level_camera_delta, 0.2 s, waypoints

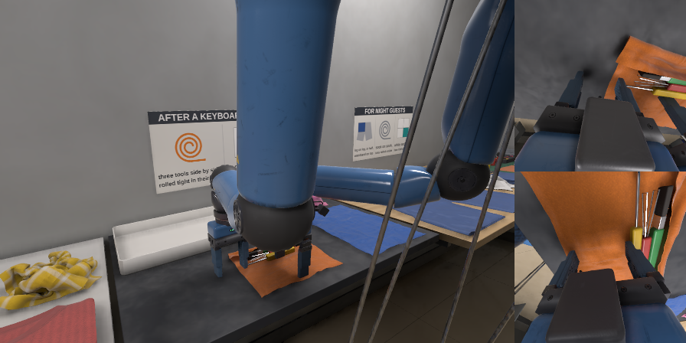R 74 372 646, -3 100 5, -51 -6 86, 88. L -79 368 628, 0 100 0, 86 0 51, 60. Base. Camera 388, -1 20 98, 100 4 0

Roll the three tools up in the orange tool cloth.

R500500500500500500501 L507500504500500500500
